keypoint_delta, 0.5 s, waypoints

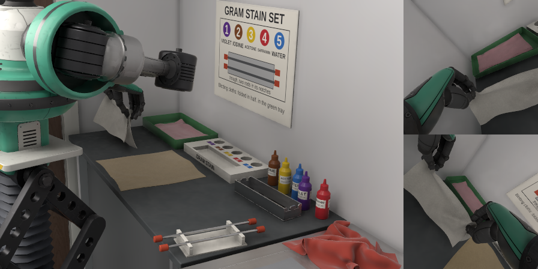R -226 452 1597, 8 100 6, 62 -10 78, 0, tips 17 48 121, 19 61 126, 4 52 123, -12 51 122, -28 53 109. L -309 434 1768, 8 100 4, -75 9 -65, 0, tips 17 -48 121, 22 -58 126, 5 -54 124, -12 -51 122, -28 -53 109. Base. Camera 1422, 0 31 95, 100 -1 0

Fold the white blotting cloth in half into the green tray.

R488513494t502522488i501477491m501495497r500500500l500500500 L486512493t502476486i498519491m500508496r500499500l500499500 B500500500
